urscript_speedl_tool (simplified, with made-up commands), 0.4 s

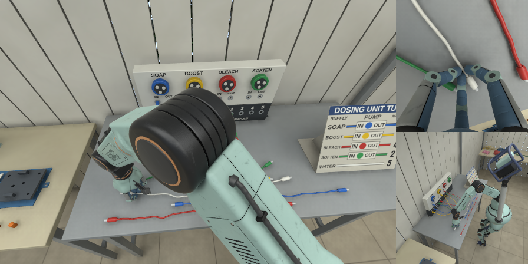R -237 659 277, 0 100 1, -89 0 -47, 5, tips 0 -9 148, 13 6 148, -7 3 148. Base. Head -6 49. Camera 675, 0 75 66, 100 0 0

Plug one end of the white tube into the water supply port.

speedl(in_tool([0.000, 0.000, -0.056, 0.00, 0.00, 0.00]), a=5)
rq_move(255)
set_thumb([0.000, 0.031, -0.015])
set_index([-0.034, -0.020, -0.020])
set_middle([0.028, -0.016, -0.025])
set_base([0.000, 0.000, 0.000])
set_head([0.00, 0.00])
